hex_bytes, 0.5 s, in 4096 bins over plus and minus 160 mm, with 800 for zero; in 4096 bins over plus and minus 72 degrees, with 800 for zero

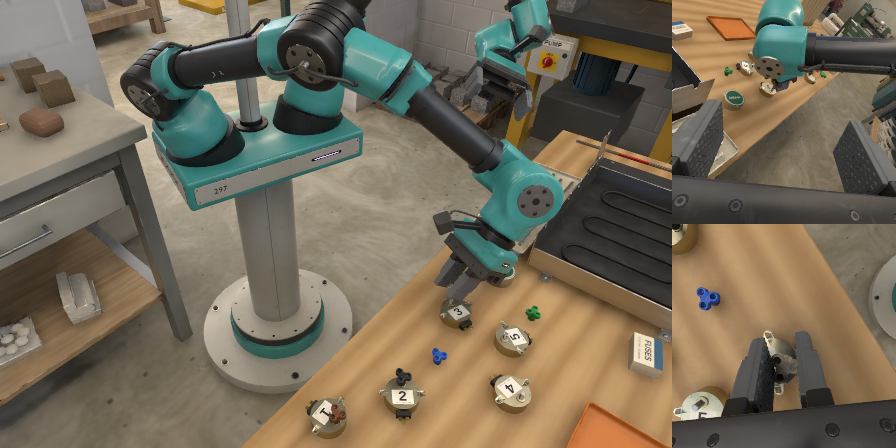R 188 580 537, -51 83 -23, -44 -2 90, 21. L 307 401 848, -18 20 -96, -92 -39 9, 94. Camera 1444, 0 64 77, 100 0 0

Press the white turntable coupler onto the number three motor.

7857FB8B6800800800FFF800800800800800800000
